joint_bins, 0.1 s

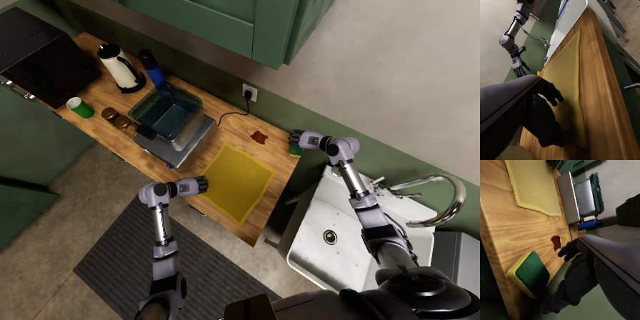R joints 1 35 99 62 -54 -80, 524 -401 991, 52 -17 -84, 39 92 5, 88, tips 15 -5 125, 25 98 125, 5 98 125, -15 99 122, -38 93 108. L joints 3 3 99 51 -90 -105, 441 144 926, 37 -20 -91, 25 96 -12, 59, tips 15 -10 124, 24 -84 126, 5 -84 125, -14 -84 122, -36 -84 110. Torso joints 624. Base. Camera 216 -14 1712, 37 -9 -92, -24 -97 0

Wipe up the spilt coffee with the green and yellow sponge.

128 128 128 128 128 128 233 128 128 128 128 128 128 128 128 128 128 128 128 128 128 128 128 128 127 128 129 127 158 128 128 128 128 128 128 128 128 128 128 128 128 128 128 128 128 128 128 128
